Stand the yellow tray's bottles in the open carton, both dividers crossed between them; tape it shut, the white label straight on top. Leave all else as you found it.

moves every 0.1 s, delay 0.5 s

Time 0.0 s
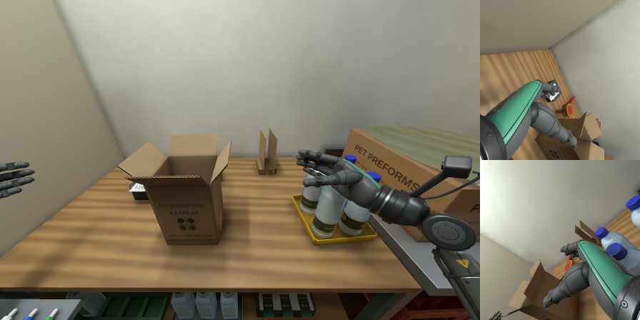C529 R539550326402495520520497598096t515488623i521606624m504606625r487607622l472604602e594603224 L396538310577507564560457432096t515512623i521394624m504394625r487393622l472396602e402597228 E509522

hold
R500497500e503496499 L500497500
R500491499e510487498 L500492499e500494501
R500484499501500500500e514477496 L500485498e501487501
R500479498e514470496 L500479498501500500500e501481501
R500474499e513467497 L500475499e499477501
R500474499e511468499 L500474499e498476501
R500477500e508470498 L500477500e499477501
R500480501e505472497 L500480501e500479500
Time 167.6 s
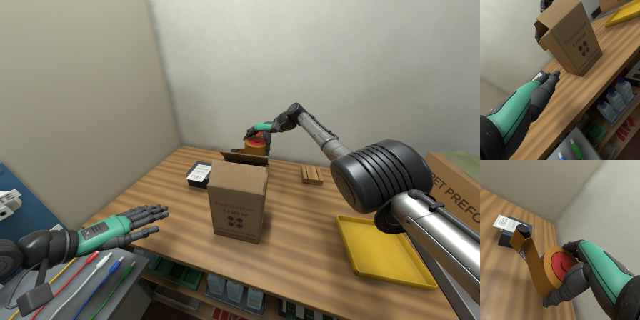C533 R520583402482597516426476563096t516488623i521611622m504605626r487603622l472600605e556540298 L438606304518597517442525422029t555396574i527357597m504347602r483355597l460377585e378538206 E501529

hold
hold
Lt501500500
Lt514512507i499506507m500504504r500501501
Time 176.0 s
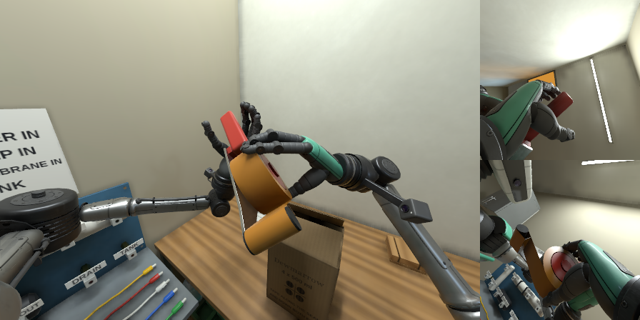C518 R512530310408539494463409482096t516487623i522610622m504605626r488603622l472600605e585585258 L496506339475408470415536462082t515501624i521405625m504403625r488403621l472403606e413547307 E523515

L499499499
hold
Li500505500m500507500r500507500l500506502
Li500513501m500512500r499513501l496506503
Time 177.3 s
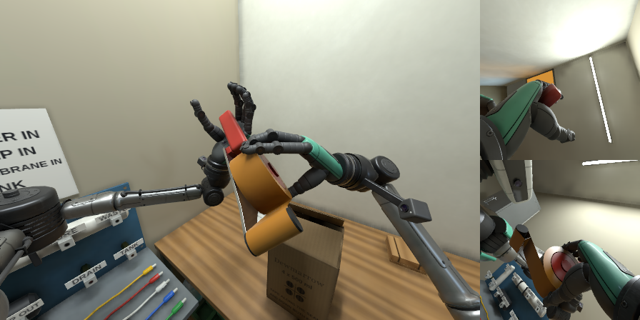C518 R512530310408539494463409481096t516488623i522610622m505605626r488603622l472600605e585585259 L494497336475408470415535462067t515503624i524421626m503421624r485421622l469418611e409545304 E523515

Li496511495m500510494r501511495l505510498
Li497511494m500510493r501510494l505510497
Li498511494m501509493r502510494l504510496
Li499510493m501509492r502509493l504510496
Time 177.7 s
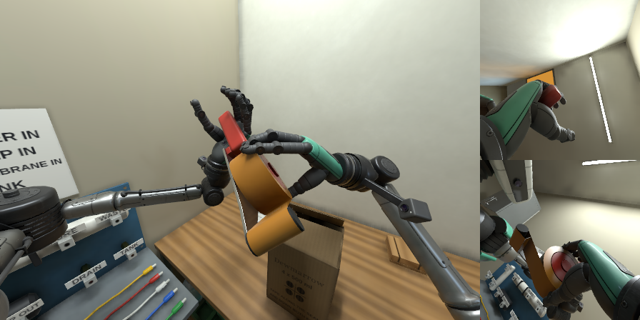C518 R512530310408539494463409481096t516488623i522610622m505605626r488603622l472600605e585585259 L494497336475408470415536462051t515503624i525437623m505436620r486437618l469433613e409545304 E523515

Li499510493m500508492r501509493l504510495
Li500508494m500508492r501508492l504509495
Lm500507491r502508492l505509494
L500499499499500500500i500502498m500507491r501507492l504507495
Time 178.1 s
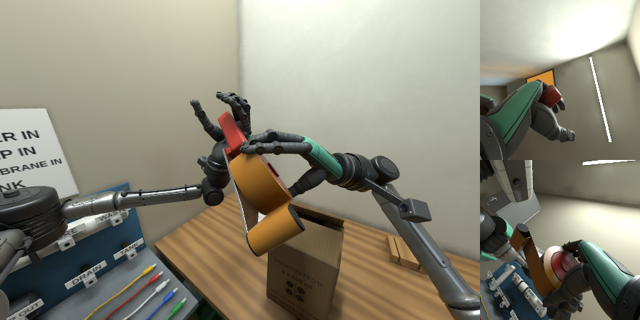C518 R512530310408539494463409481096t516488623i522610622m505605626r488603622l472600605e585585259 L494497336475408470415536462038t515503624i521451617m504449613r488450612l475447610e409544304 E523515

Lm500506491r501507491l503505496
Lm500505491r500506491l502503497
Lm500505491r501506491l502501497
Lm501504491r501505491l502501498
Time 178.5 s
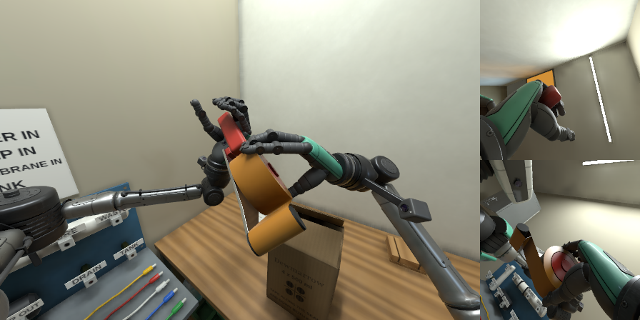C518 R512530310408539493463409481096t517487623i522610622m505605626r488603622l472600605e585585259 L494497336475408470415536462026t515503624i520464609m505460603r490462603l479459604e409544304 E523515

Lm501502492r501504491l502501498
Lr500503492l503501497
Lm500499496r500501494
Lm500499496r500500495l502500498
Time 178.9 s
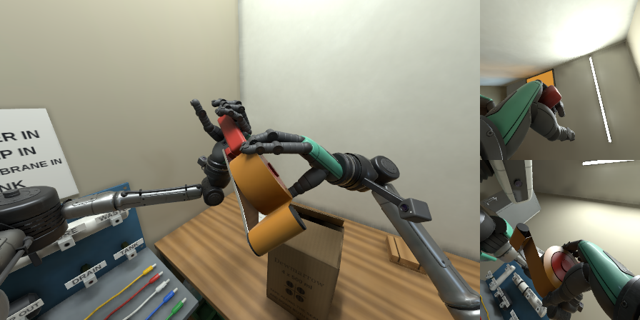C518 R512530309408539493463409481096t517487623i522610622m505605626r488603622l472600605e585585259 L494497336475408470415536462021t515503624i520465607m505468591r491470592l481467599e409545305 E523515

Lm500499496r500499496l502500497
Lm500499496r500499496
Lm500498497r500499496l502501497
Rt497514502i497480506m501487501r501496501 Lm500498497r500499496l502501497
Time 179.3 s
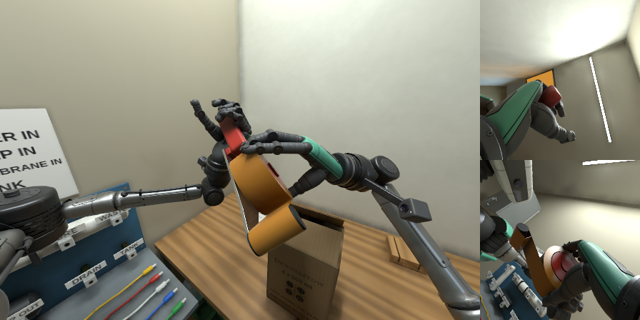C518 R512530309408539493463409481096t517487623i522610622m505605626r488603622l472600605e585585259 L494497336475408470415536462020t515503624i520465607m506472581r492475582l482470595e409545305 E523515

Rt499505501i499492503m500495500r500498500 Lm500498497r500499496l503501496
Rt500499500i500499500m500501500r500501500 Lm500498497r499499496
Rt499499500i500502499m500501499r500501500l500501499 Lm500498497r499498497l502500497
Rt499499500i499504498m500502499r500502500l500502499 Li499502498m500498497r499498497l502500497
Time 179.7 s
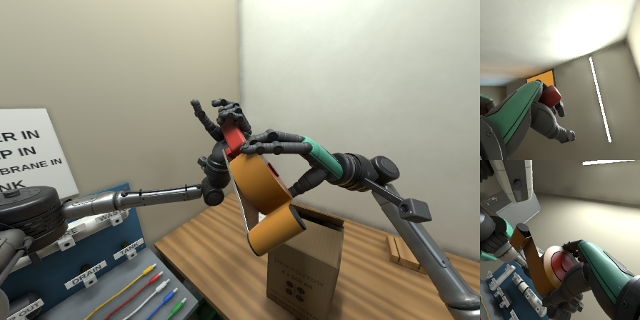C518 R512530309408539493463409481096t517487623i522610622m505605626r488603622l472600605e585585259 L494497336475408470415536462020t515503624i520465607m506470575r492474575l482471591e409545305 E523515

Rt500501500i500505497m500502498r500503500l500503498 Li499504496m500498497r500498497l502500497
Rt500499499i500507495m500505497r500505498l499506496 Lm499498497r500498497l502500496
Rt499492495i500509494m500510494r500509495l499513491 Lt499499500i500502498m499498497r500498497
Rt498489492i499513490m499514491r500511493l499518487 Lt499498500m499497497r499498497l502500496
Rt501489491i499510492m499510493 Lt498498500i500500501r499498497l502500496
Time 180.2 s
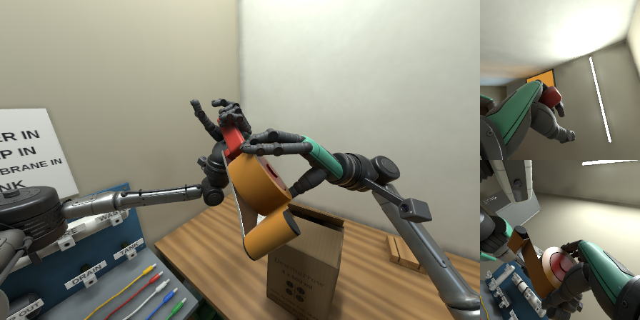C518 R512530310408539494463409482096t517483621i522610623m505607626r488604622l472599605e585585259 L494497336475408470415536462022t515503624i520465607m506467571r491473570l483472587e409545304 E523515

Rt499493494i499503496r500508495 Lr499498497l502500496
Rt499500499i500498500
Rt498504503
Lm502498496l502500496
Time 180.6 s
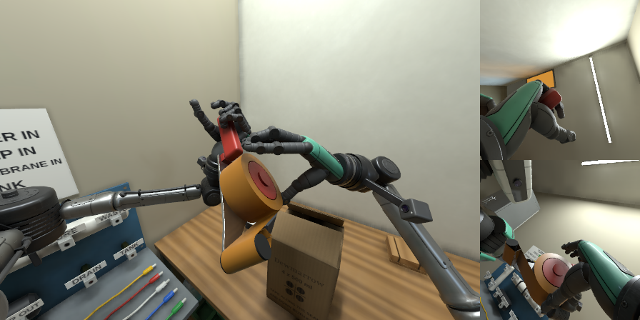C518 R512530310408538494463409482096t517478618i522615620m505612622r488610620l473603603e585585258 L494497336475408470414535462022t516504624i519468604m505466570r491470567l483473583e409544304 E523515

Rt500503502i500499501 Lm503499495
Ll502500496
Lm503499494l502499496
Lm502499494
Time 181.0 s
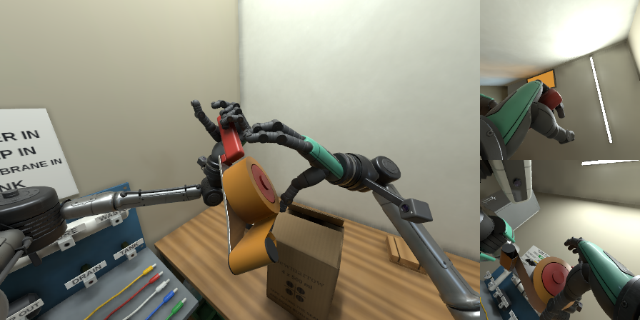C518 R512530310408538494463409482096t516468610i521623613m504622616r488620613l472618592e585585258 L494497336476408470414535462021t514502624i519468605m504465570r490469565l483473579e409545304 E523515

Lm500499494l501499497
hold
hold
hold
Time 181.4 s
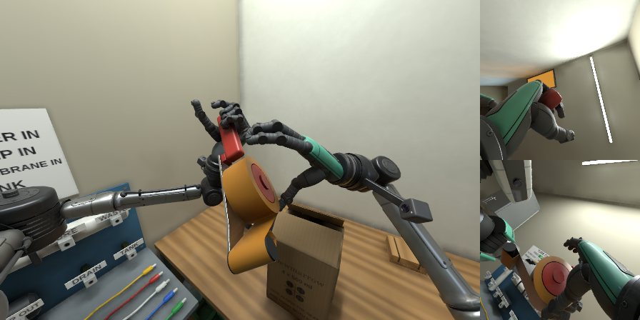C518 R512530310408538494463409482096t515473614i521621615m504622615r488621613l472618591e585585258 L494497336476408469414535462021t514502624i519468605m506465569r490468565l483473576e409544304 E523515

R501500500
R506498500
R512495500
R518491500
R523489500
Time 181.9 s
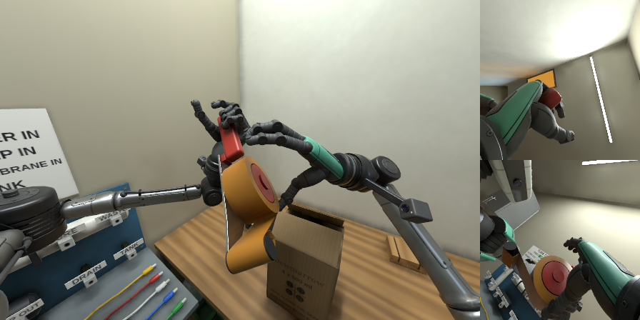C518 R512530310408539494463409482096t515473614i521621615m504622615r488621613l472618591e585585258 L494497336476408469414535462021t514502624i519468605m506465568r491468565l482472572e409544304 E523515

R527488500
R528489501
R518492500
R507496500
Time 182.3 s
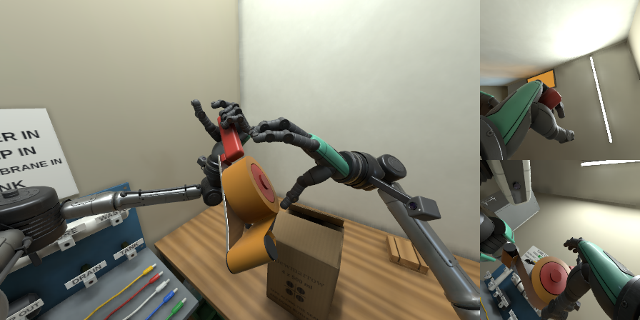C518 R514529310408538494463409482096t515473614i521621615m504622615r488621613l472618591e586584258 L494497336476408469414535462021t514502624i519468605m506465568r491468565l482472572e409544304 E523515

hold
hold
hold
R499496499 L500495499
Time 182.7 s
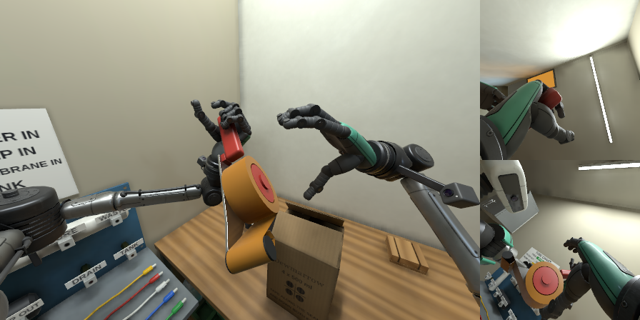C518 R526524311408538494463409482096t515473614i521621615m504622615r488621613l472618591e589581258 L494497336476408469414535462021t514503624i519468605m506465568r491468565l482472572e409545304 E523515

R499490498e488495502 L500488498e500503498
R500483498e480489503 L499480498e500502497
R499476498e479481503 L498474498e501497496
R499473498e483477503 L499471498e502494497
R499474499e486476502 L500472499e502491497
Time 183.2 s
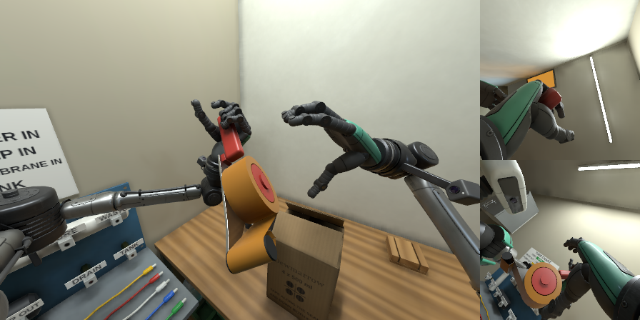C518 R527524311408539494463409482096t515473614i521621615m504622615r488621613l472618591e590580259 L494497336476408469414535462021t514502624i519468605m506465568r491468565l482472572e409544304 E523515

R500477500e489476501 L501475500e502489497
R501479501e491477500 L501478500e502484498
R501479500e492477500 L500479500e501479498
R500479499e492478500 L500478500e500475499
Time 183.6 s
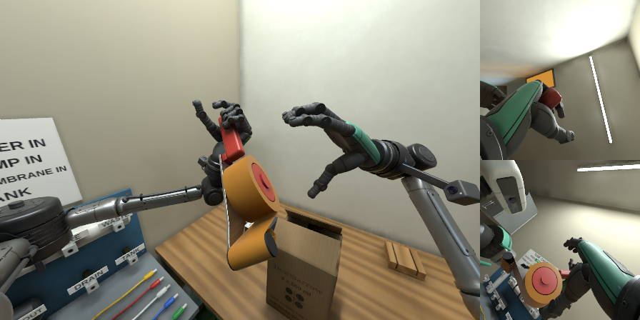C517 R527523312408538494463409482096t515473614i521621615m504622615r488621613l472618591e584582262 L494496337475408469414536462021t514502624i519468605m506465568r491468565l482472572e410551305 E523515

R499479500e492478500 L500478500498500499500e500474499
R500480500e493478500 L499478499e500473499
R500480500e492478500 L500479500e500473499
R500480500e492478500 L500479500e501474500
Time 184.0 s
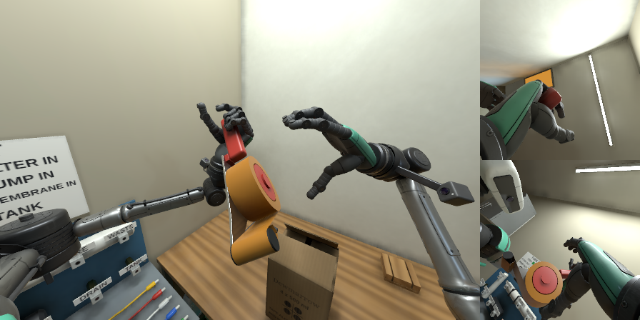C516 R528523315408539494463409482096t515473614i521621615m504622615r488621613l472618591e580581265 L495495339475408469414536462021t514502624i519468605m506465568r491468565l482472572e411555307 E523515

R500482500e492480500 L500481500e501475500
R500488500e492484499 L500486500e500480500
R501495500e493493500 L500493500e501490500
hold
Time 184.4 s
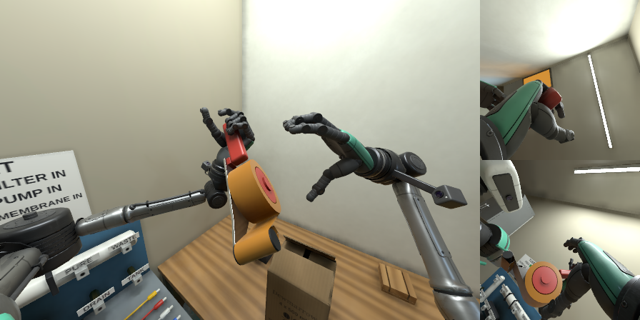C515 R529524317408539494463409482096t515473614i521621615m504622615r488621613l472618591e578583267 L496497342475408470415535462021t514502624i519468605m506465568r491468565l482472572e412555308 E523515

hold
hold
R500497499
E499501
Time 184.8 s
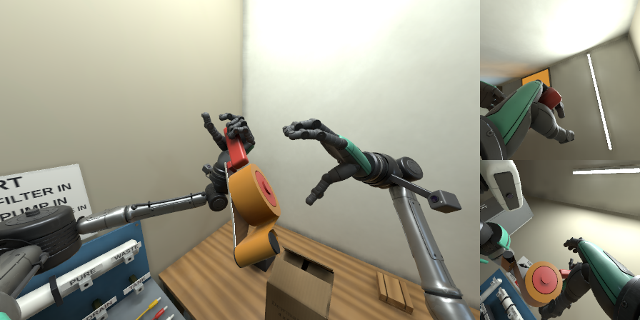C514 R530526318408539494463409482096t515473614i521621615m504622615r488621613l472618591e575584267 L497499343475408470415535462021t514502624i519468605m506465568r491468565l482472572e413554309 E523515

E487517
E466545
E443576
E429596
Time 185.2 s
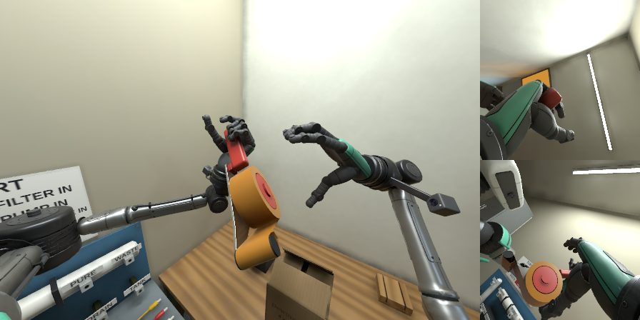C514 R530527318408539494463409482096t515473614i521621615m504622615r488621613l472618591e574584267 L497499343475408470415535462021t514502624i519468605m506465568r491468565l482472572e413554309 E523515

E430594
E447570
hold
hold
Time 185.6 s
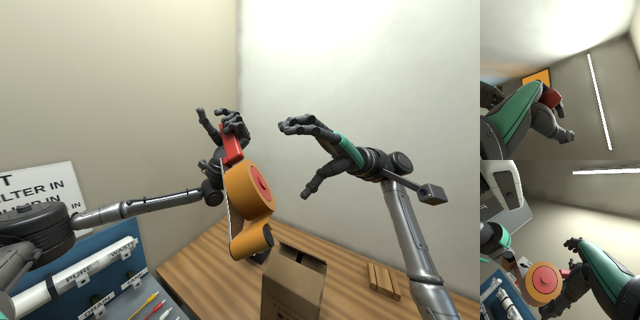C518 R526525319408539490464409480096t515473614i521621615m504622615r488621613l472618591e572583271 L491498343477408469416535458021t514502624i519468605m506465568r491468565l482472572e409553305 E520518

hold
hold
hold
hold
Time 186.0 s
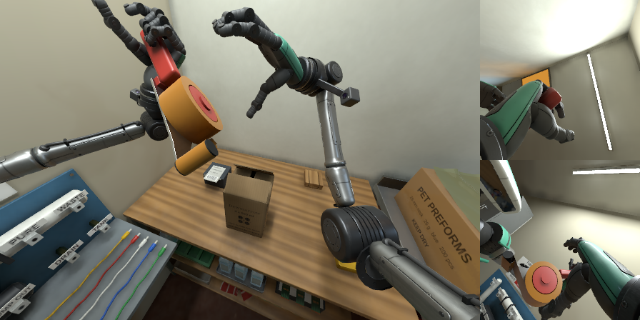C540 R499516323415539465471409471096t515473614i521621615m504622615r488621613l472618591e557574289 L460489336486408464431535437021t514502624i519468605m506465568r491468565l482472572e391544277 E504540

hold
Rt507504503i500502499
Rt536526507i502508495m500504500r499503499
Rt559556498i503511493m500518496r498510496l497501499
Rt558584478i504515489m500525491r497514492l494501498
Rt524595460i503510492m500523489r496519487l491504495
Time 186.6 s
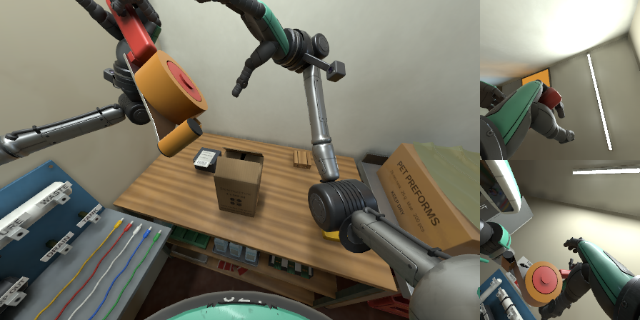C543 R495515324416539461472409470096t515473614i521621615m504622615r488621613l472618591e554572292 L455487335488408463434535434021t514502624i519468605m506465568r491468565l482472572e389542273 E501543

Rt487579461i503509492l492504496
Rt474546478i502507493l494504495
Rm501503497r499502497
Rt487508498r499501499l498502497
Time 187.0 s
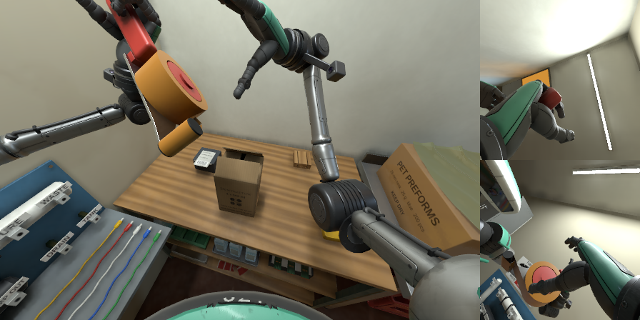C543 R495515324416539461472409470096t550495620i523628611m504628615r487625611l471618591e554572292 L455487335488408463434535434021t514502624i519468605m506465568r491468565l482472572e389542273 E501543

R503507500499504498500t493504499i500501498m500502498e511507496
R508519501497510495500t495503499i500501498e530516490
R513527502496515493500i500500499e545520484
R515528503496517492500t501500500e550518481
